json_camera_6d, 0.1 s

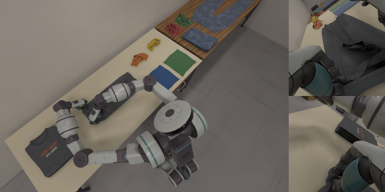R -433 223 1350, -5 46 89, -68 64 -36, 2, tips 22 49 151, 29 71 153, 5 71 153. L -575 109 1403, 0 40 92, -68 67 -29, 1, tips 22 -49 151, 30 -70 153, 6 -72 153. Base. Camera 2178, 2 -43 -90
{"right": {"position": [-0.433, 0.223, 1.350], "rotation": [0.729, 0.624, -0.283, -0.683, 0.635, -0.360], "gripper": 0.002, "thumb": [0.022, 0.049, 0.151], "index": [0.029, 0.071, 0.153], "middle": [0.005, 0.071, 0.153]}, "left": {"position": [-0.575, 0.109, 1.403], "rotation": [0.730, 0.624, -0.278, -0.684, 0.669, -0.292], "gripper": 0.001, "thumb": [0.022, -0.049, 0.151], "index": [0.030, -0.070, 0.153], "middle": [0.006, -0.072, 0.153]}, "base": [0.000, 0.000, 0.000]}

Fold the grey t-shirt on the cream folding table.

{"right": {"position": [-0.426, 0.207, 1.332], "rotation": [0.729, 0.623, -0.284, -0.683, 0.635, -0.360], "gripper": 0.001, "thumb": [0.023, 0.053, 0.150], "index": [0.029, 0.067, 0.152], "middle": [0.006, 0.070, 0.153]}, "left": {"position": [-0.568, 0.093, 1.385], "rotation": [0.730, 0.624, -0.279, -0.684, 0.669, -0.292], "gripper": 0.000, "thumb": [0.023, -0.053, 0.149], "index": [0.030, -0.066, 0.152], "middle": [0.006, -0.071, 0.153]}, "base": [0.000, 0.000, 0.000]}
